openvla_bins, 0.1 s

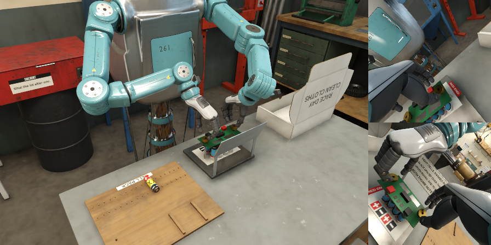R 77 35 957, 1 84 55, 73 37 -58, 31, tips 15 24 124, 24 70 126, 7 69 125. L 183 -6 1019, -1 83 56, 57 47 -68, 31, tips 15 -24 125, 23 -70 125, 6 -69 125. Base. Camera 1557, 0 -83 -55

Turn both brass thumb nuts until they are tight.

128 128 128 128 119 123 82 128 128 128 128 128 128 128 128 128 130 128 129 128 106 113 80 128 128 128 128 128 128 128 128 128 128 128 128
